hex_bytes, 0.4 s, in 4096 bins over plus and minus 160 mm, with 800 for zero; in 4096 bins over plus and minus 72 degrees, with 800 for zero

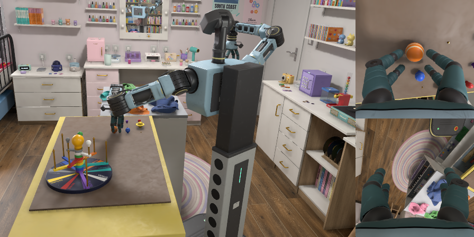R 351 394 2088, 0 100 0, -76 0 -65, 112, tips 19 -66 131, 19 66 131, -19 66 131, -19 -66 131. L -299 725 1699, 0 100 0, 2 0 100, 43, tips 19 30 131, 19 -30 131, -19 -30 131, -19 30 131. Base. Camera 766, 2 36 93, 100 -5 0

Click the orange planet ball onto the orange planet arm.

80080080080080080000080080080080080080080080080080080080080480580F8008008009B6800800800800800800800800800800800800800800800
